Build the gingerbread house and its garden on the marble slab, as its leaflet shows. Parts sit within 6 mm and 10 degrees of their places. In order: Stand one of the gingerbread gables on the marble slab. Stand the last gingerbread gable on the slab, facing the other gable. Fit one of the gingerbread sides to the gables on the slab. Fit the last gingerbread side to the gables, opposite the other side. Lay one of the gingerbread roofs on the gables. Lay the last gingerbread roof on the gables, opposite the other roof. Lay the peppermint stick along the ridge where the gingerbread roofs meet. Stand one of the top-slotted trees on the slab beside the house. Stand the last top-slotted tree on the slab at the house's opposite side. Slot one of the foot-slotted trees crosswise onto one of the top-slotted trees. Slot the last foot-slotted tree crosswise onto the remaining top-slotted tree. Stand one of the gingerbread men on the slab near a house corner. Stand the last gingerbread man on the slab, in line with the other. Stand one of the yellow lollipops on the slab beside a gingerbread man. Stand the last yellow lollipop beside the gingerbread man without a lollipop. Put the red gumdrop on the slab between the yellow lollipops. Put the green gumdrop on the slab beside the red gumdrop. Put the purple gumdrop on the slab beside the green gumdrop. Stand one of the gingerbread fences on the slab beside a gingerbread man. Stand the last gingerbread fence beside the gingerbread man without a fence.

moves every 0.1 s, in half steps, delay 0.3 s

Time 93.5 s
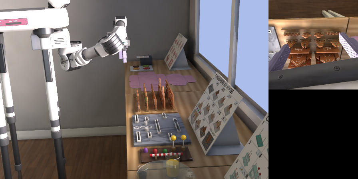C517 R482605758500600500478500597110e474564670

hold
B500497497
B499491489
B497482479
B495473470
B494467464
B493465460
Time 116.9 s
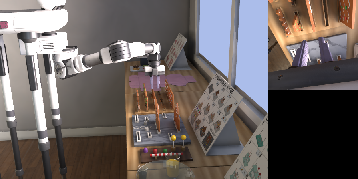C517 R528640721501600499600499503024e485568640

R500544516
R500524504502500498500
hold
hold
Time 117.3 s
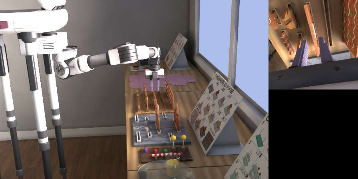C517 R529650734500600499600501503024e493574653

hold
hold
R500520500
R500540500
R500548500
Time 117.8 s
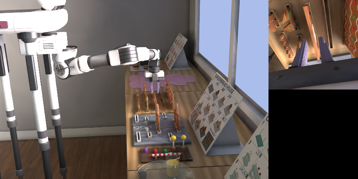C517 R529652735500600499600500503024e494575653

R500542500500500500492
R500524500
R500510500
hold
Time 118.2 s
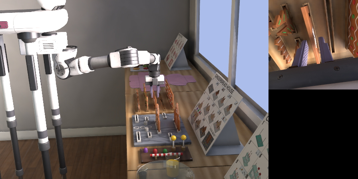C517 R529660735500600499600500503024e495579654

R500500500500500500493
hold
R500500500500500500497
hold
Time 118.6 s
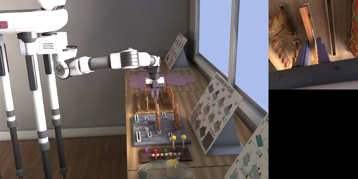C517 R529663735500600499600500503010e495581654

R500500500500500500497
hold
hold
R500480500
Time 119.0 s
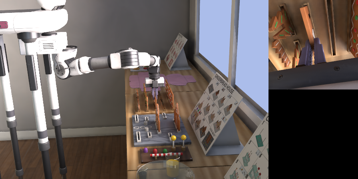C517 R528663735500600499600500503006e495581654

R502458496500502500500
R503440474500512500500
R505436451500522500500
R507446433500530502500
R510458425500536502500
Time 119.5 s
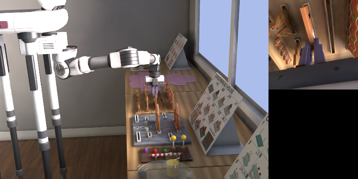C517 R529658734500600499600500502006e494578654

R510464421500538500500
R508466421500538500500
R508468423498538500500
R508468425498538502500
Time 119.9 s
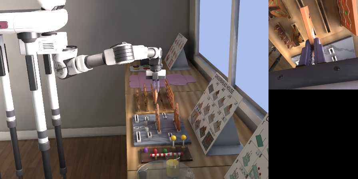C517 R530647721500600500598500481006e488571643

R510468426500538500500e467504455
R510468426500538500500e467512453
R508470427500538500500e466500461
R508468427500538500500
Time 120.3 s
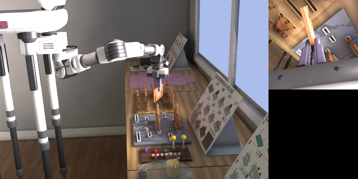C517 R532639704499600499589500454006e480566633

R508468427500536500500e465488470
R510468426500536500500e470508467
R510468426498538500500e473510471
R508470425498538502500
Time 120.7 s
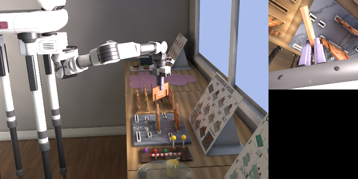C517 R534633689500600500572500431006e472566624

R508468427500538502500
R510468425500538500500
R510472423500538500500
R510480423500538500500
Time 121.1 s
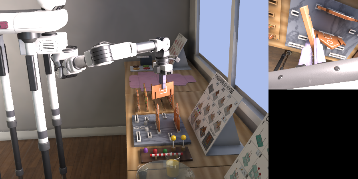C517 R536626673499600499550500413006e465566617

R510502423498538500500
R510528425498534500500
R508560443500526498500
R504580465500516498500
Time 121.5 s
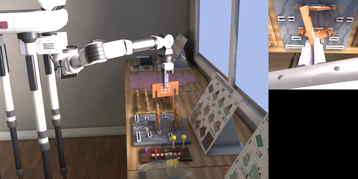C517 R538620656499600500523500403006e459564614

R502572484
R502550496500502500500
R500524500
hold
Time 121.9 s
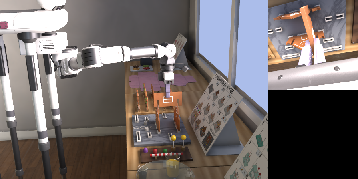C517 R540631644499600500503500400006e456569610

hold
hold
hold
R500510500
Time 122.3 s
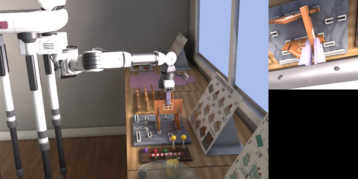C517 R540638643499600500502500400006e457572609

R500520498
R500520500
R500514502
R500526502
R500542500
